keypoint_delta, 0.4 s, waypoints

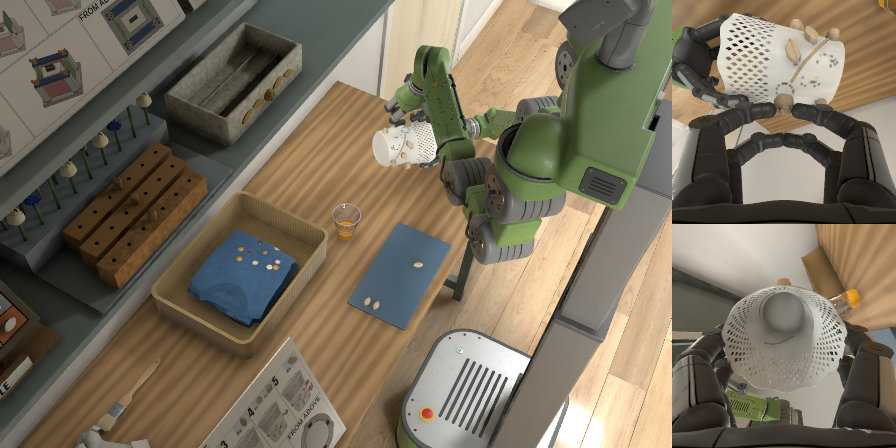R 273 1445 1434, -89 -14 -43, 11 86 -49, 112, tips 18 -65 147, 18 64 147, -18 64 147, -18 -62 147. L 219 1352 1427, -15 94 30, -89 0 -45, 14, tips 18 15 131, 18 -16 131, -18 -6 130, -18 6 130. Base. Camera 1606, 2 78 62, 100 -3 0

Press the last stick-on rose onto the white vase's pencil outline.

R500499499503513492499487507t500526503i502457501m502457501r502536501 L499509501514499510488499496t500491495i500514493m500510494r500490494 B500500500
